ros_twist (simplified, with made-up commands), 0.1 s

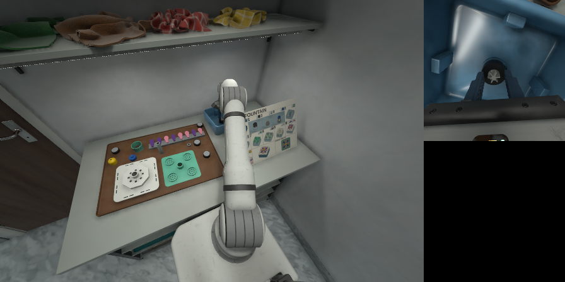R 715 -289 49, 0 0 -100, 91 42 0, 36. Base. Camera -4 117 706, 61 -28 -74, -41 -91 0

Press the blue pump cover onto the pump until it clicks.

twist: {linear: {x: -0.003, y: 0.046, z: 0.147}, angular: {x: 0.00, y: 0.00, z: 0.00}}
gripper: {position: 0.036}
cmd_vel: {linear: {x: 0.000, y: 0.000}, angular: {z: 0.00}}
